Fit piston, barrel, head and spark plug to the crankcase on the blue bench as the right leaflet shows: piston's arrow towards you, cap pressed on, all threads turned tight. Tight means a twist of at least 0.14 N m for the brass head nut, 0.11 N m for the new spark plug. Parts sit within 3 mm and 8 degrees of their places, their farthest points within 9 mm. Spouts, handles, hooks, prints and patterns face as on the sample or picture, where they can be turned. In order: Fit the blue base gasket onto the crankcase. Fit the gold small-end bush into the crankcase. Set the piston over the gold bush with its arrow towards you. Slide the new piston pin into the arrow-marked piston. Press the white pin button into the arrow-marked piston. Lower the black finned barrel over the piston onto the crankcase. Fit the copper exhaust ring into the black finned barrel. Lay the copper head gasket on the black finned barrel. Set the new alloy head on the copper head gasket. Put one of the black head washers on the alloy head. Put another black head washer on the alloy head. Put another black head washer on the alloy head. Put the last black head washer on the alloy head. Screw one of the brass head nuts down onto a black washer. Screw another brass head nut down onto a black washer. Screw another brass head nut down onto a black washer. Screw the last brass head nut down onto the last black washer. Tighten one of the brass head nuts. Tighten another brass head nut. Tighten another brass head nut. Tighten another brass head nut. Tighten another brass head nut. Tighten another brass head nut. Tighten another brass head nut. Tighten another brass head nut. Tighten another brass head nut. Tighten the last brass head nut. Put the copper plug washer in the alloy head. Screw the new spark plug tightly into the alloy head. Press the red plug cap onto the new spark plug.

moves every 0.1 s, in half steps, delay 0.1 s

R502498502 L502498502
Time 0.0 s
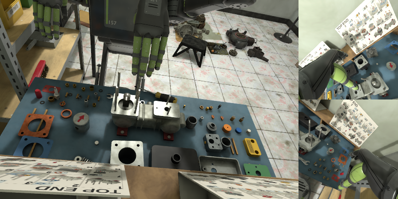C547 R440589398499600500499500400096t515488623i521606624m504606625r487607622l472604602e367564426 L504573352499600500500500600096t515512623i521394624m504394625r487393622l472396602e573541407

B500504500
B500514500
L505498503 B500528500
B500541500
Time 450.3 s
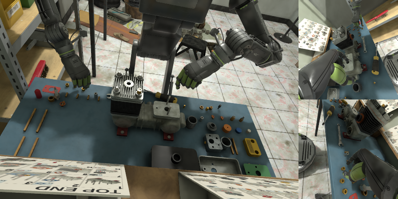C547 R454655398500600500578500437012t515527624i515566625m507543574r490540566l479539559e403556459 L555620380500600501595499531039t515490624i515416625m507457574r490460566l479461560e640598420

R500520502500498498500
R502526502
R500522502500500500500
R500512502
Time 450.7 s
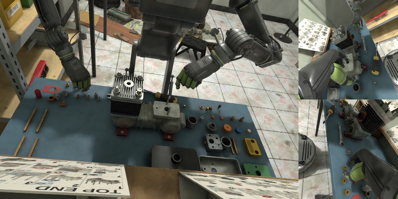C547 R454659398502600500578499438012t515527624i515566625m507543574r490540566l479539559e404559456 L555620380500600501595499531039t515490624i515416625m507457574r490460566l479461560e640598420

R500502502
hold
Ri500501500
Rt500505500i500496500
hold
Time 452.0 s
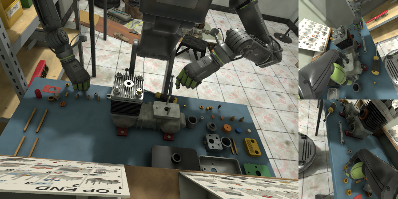C547 R453660398501600500578499438002t515535624i516559625m507543574r490540566l479539559e404559456 L555620380500600501595499531039t515490624i515416625m507457574r490460566l479461560e640598420

R502496502m500500497r500500497l501501497
R502488502m500500497r500500497
R502478502m500500497r500500497l500500498
R502470502i502487496m500500497r500500497l500500498
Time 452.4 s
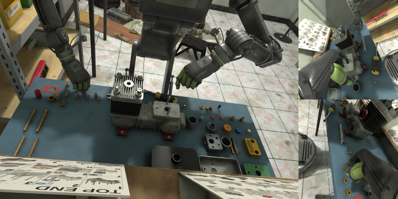C547 R453659398501600500578499438000t515536624i516559625m507544569r490540561l479540555e403558457 L555620380500600501595499531039t515490624i515416625m507457574r490460566l479461560e640598420

R502466502
R502478502t502513496m500500497r500501497l500501498
R502492500
Rm500500497l500501498
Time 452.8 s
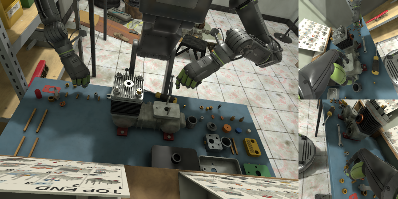C547 R454654399501600500578499438000t515536624i516559625m507544566r491540558l479540553e403556459 L555620380500600501595499531039t515490624i515416625m507457574r490460566l479461560e640598420

Rm500501498r499501499
R502494502500498500500
R506482501500490500500
R511468496500482500500m500500499r500502499l500501499
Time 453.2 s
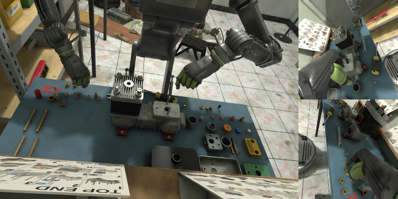C547 R453654398501600500578499438001t515536624i516559625m507545564r490541557l478541551e403556459 L555620380500600501595499531039t515490624i515416625m507457574r490460566l479461560e640598420

R517452493500470500500
R520438490500460498500
R524428487500452498500
R526422485502448500500
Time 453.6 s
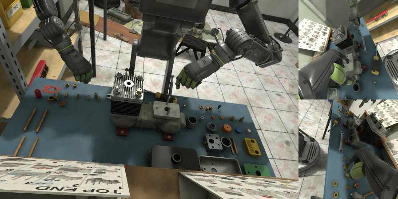C547 R456644397502600500590498456001t515536624i516559625m507545563r490543556l478542550e403555459 L555620380500600501595499531039t515490624i515416625m507457574r490460566l479461560e640598420

R529420484502446500500
R531422484502446498500
R535428481502444498500
R540432478502446500500
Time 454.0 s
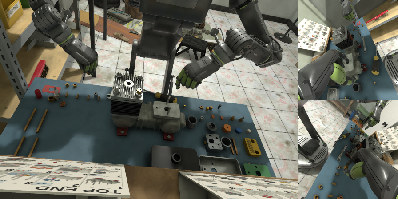C547 R462628393502600501600498496001t515536624i516559625m507545563r490543556l478542550e404556453 L555620380500600501595499531039t515490624i515416625m507457574r490460566l479461560e640598420

R546438475502446500500e520510417
R550442472500446500500e529502407
R555446469500446500500
R559450466502446500500
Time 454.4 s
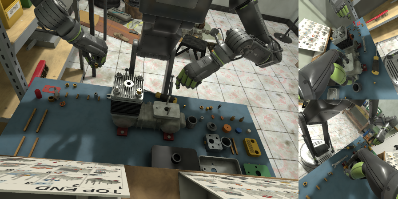C547 R471614388502600502593497537001t515536624i516559625m507545563r490543556l478542550e408558435 L555620380501600501595499531039t515490624i515416625m507457574r490460566l479461560e640598420

R561454466502448498500
R561456466500450498500
R553462469500454500500
R546470475500460500500
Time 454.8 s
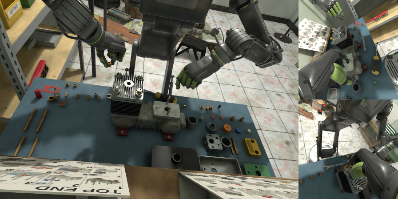C547 R485603379502600503567496574001t515536624i516559625m507545563r490543556l478542550e424558410 L555620380500600501595499531039t515490624i515416625m507457574r490460566l479461560e640598420

R533494483500472500500
R520518490500484500500
R507518496500492500500
hold
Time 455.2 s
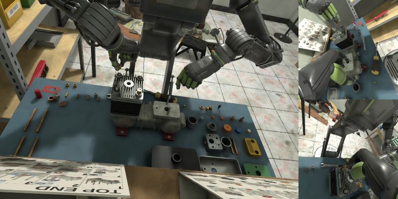C547 R492602375501600504553496585001t515536624i516559625m507545563r490543556l478542550e430559404 L556620380500600501595499531039t515490624i515416625m507457574r490460566l479461560e640598420

hold
hold
hold
hold
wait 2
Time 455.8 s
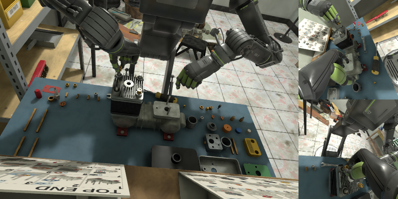C547 R492603375501600504552496585001t515536624i516559625m507545563r490543556l478542550e431559404 L555620380500600501595499531039t515490624i515416625m507457574r490460566l479461560e640598420

hold
R501506504
R501514504e500498500
R500518502e498502502
R500516502500500498500
R500510502
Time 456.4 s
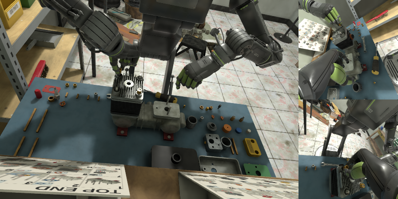C547 R492606375501600504552496585001t515536624i516559625m507545563r490543556l478542550e431559404 L555620380500600501595499531039t515490624i515416625m507457574r490460566l479461560e640598420

hold
hold
R498500502500544500500t503515495i503485494
R498498502500588500500
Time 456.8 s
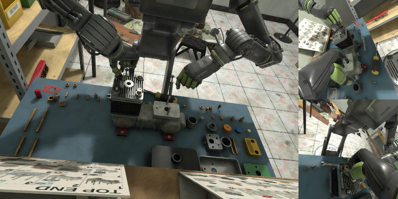C547 R492607375502600504555495583001t515536624i516558625m507545563r490543556l478542550e428560406 L556620380500600501595499531039t515490624i515416625m507457574r490460566l479461560e640598420

R496498503500606500500e433496576
R496498503500606500500i502485494
R497498505500606500500
R499498504500606498500e454480578
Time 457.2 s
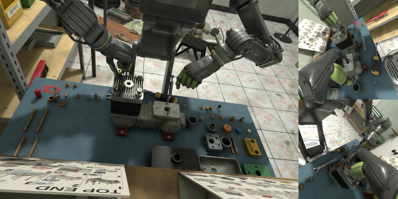C547 R491607375504600502598496520000t515536624i517559625m507545563r490543556l478542550e414559423 L555620380500600501595500531039t515490624i515416625m507457574r490460566l479461560e640597420

R499498504498594498500
R499498504498582500500
R499500504500578500500
R501500506500576500500
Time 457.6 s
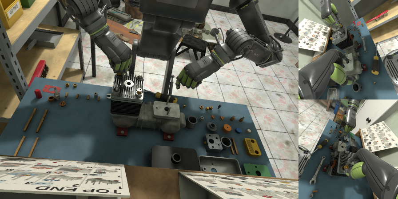C547 R491608375503600499589496454000t515537624i516559625m507545563r490543556l478542550e409556434 L555620380500600501595499531039t515490624i515416625m507457574r490460566l479461560e640597420

R501500506500574500500
R501500506500574500500
R501500506500580500500
R501500504498586500500
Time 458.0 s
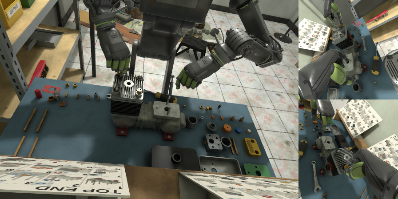C547 R491608376502600497550496413000t515537624i516559625m507545563r490543556l478542550e410557432 L555620380500600501595499531039t515490624i515416625m507457574r490460566l479461560e640597420

R503498504498592500500
R503498504500598500500
R503498504498570500500
R500498502498530502500
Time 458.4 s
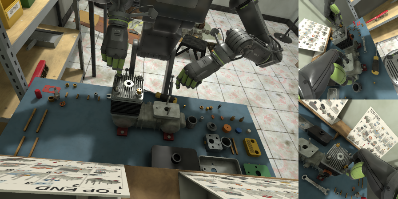C547 R491608376501600495485495401000t515537624i516559625m507545563r490543556l478542550e419563417 L555620380500600501595499531039t515490624i515416625m507457574r490460566l479461560e640597420

R500498502
hold
Rt503512496i502486495
Rt501505498i501494498
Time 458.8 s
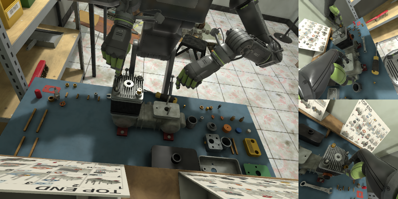C547 R491608376499600495479495402000t516536624i516559625m507545563r490543556l478542550e420564415 L555620381500600501595499531039t515490624i515416625m507457574r490460566l479461560e640597420

R500498502500498500500t500499500i500501500
R500498502502466500500t500498500i500503500e472482534
R500498502502424500500t500496500i500504500
R498498502500404500500
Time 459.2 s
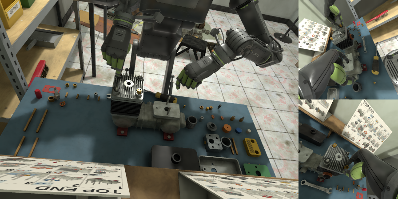C547 R491608376500600496497496400004t516534624i516561625m507545563r490543556l478542550e415560423 L556620380500600501595499531039t515490624i515416625m507457574r490460566l479461560e640598420

R498496502500402500500e459460573
R500496500500408500500t500498500i499500500m500500502r500499501l500499501e476454545
R502494498500418498500
R502496498500424498500
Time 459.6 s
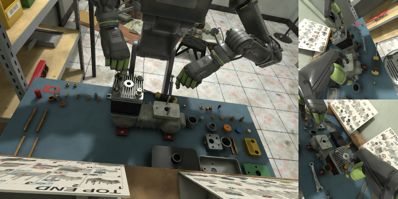C547 R491608376501600498562498422008t515531624i516564625m507545564r490542556l478541551e409553433 L555620381500600501595499531039t515490624i515416625m507457574r490460566l479461560e640597420

R502498498500426500500m500500502r500499504l501499503
R502496500500426500500t500499500i500501500
R502494502500424500500m500498505l501498504
R502496502500414500500m499498505r500498504l500499505
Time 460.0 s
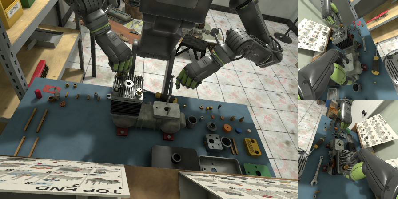C547 R491607376502600500594498467009t515530624i516564625m507544566r490541560l479540554e411554429 L555620380500600501595499531039t515490624i515416625m507457574r490460566l479461560e640597420

R505498503500402500500m499500503e537506431
R505498503500396500500m500500502r500499503
R504496501498394502500m500500502r500500502l501500502
R503498504498396502500m500500502e559504425
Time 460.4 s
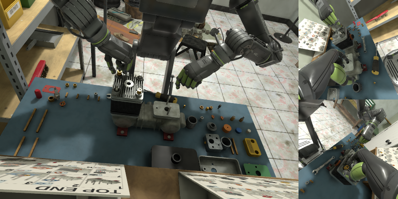C547 R491607376502600501595498530009t515530624i516565625m506543570r490539564l478539558e417555418 L555620380500600501595499531039t515490624i515416625m507457574r490460566l479461560e640597420

R503498504498396502500m500500502r500501501
R501496504498396502500m500500502r500501501
R501496504498404500500m500501502e563496445
R500498502498440500500
